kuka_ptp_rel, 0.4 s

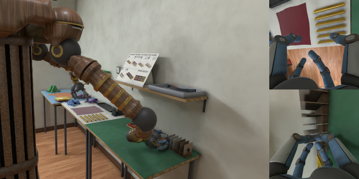R joints 53 56 -129 91 -35 -72 -17, 771 -293 58, 93 -26 -26, 2 73 -68, 18, tips 0 -19 179, 19 0 179, 0 19 179, -19 0 179. L joints -16 67 98 115 -47 -86 19, 543 628 195, 30 17 -94, 49 -87 0, 123, tips 0 83 179, 70 0 179, 0 -60 179, 13 0 156. Torso joints 380. Base. Camera -210 -1042 627, 65 74 -17, 76 -65 5

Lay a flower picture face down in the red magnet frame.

R: PTP_REL {A1 0.33, A2 0.46, A3 -0.51, A4 0.25, A5 -0.38, A6 0.90, A7 0.31}
R: GRIP(8.0)
R: SET_thumb({thumb_x 0.0, thumb_y 4.3, thumb_z 0.7})
R: SET_index({index_x -5.1, index_y 0.1, index_z 0.0})
R: SET_middle({middle_x -0.1, middle_y -5.0, middle_z 0.0})
R: SET_ring({ring_x 4.2, ring_y 0.0, ring_z -0.2})
L: GRIP(123.0)
